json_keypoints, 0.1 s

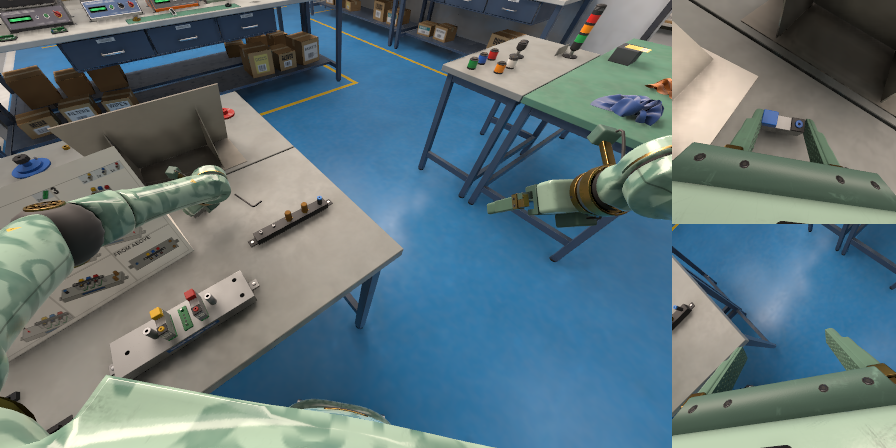R 511 -297 241, 54 12 -83, 20 -98 -1, 110. L 590 507 38, 27 66 -71, 93 -38 0, 55. Base. Camera 136 11 600, 61 9 -78, 15 -99 0
{"right": {"points": [446.5, -311.7, 341.3, 497.8, -233.4, 242.1, 524.1, -360.7, 240.4]}, "left": {"points": [558.2, 428.6, 122.7, 625.1, 493.0, 37.8, 555.2, 521.5, 37.9]}, "base": [0.0, 0.0, 0.000]}

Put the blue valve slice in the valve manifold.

{"right": {"points": [446.3, -311.8, 341.4, 497.7, -233.4, 242.1, 524.0, -360.7, 240.5]}, "left": {"points": [558.5, 428.6, 124.1, 620.9, 494.9, 39.2, 560.2, 519.6, 39.3]}, "base": [0.2, 0.0, 0.000]}
